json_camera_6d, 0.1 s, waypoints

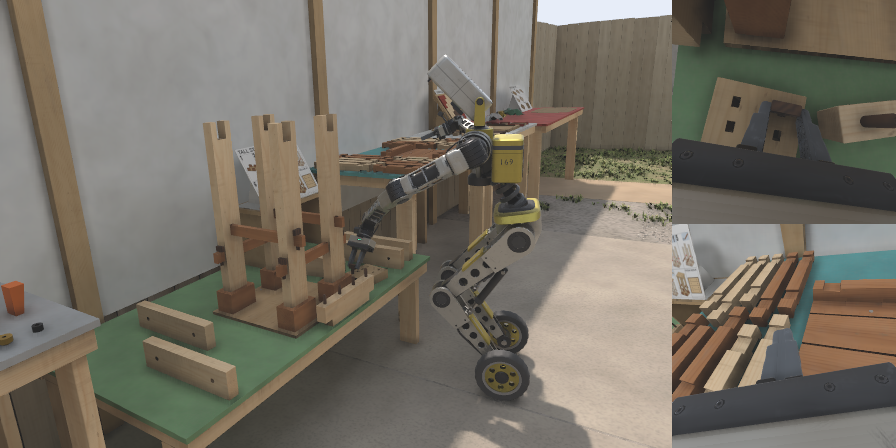R 475 -467 2819, -89 35 30, 20 -30 93, 0. L 75 173 2168, -34 93 -17, -73 -15 66, 31. Base. Camera 846, -5 -96 -28
{"right": {"position": [0.475, -0.467, 2.819], "rotation": [-0.415, -0.888, -0.196, 0.197, -0.299, 0.934], "gripper": 0.000}, "left": {"position": [0.075, 0.173, 2.168], "rotation": [-0.589, -0.349, -0.729, -0.734, -0.146, 0.664], "gripper": 0.031}, "base": [0.000, 0.000, 0.000]}

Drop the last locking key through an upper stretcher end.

{"right": {"position": [0.475, -0.467, 2.819], "rotation": [-0.419, -0.887, -0.193, 0.197, -0.297, 0.934], "gripper": 0.000}, "left": {"position": [0.075, 0.170, 2.167], "rotation": [-0.588, -0.348, -0.730, -0.732, -0.154, 0.664], "gripper": 0.000}, "base": [-0.001, 0.000, 0.000]}
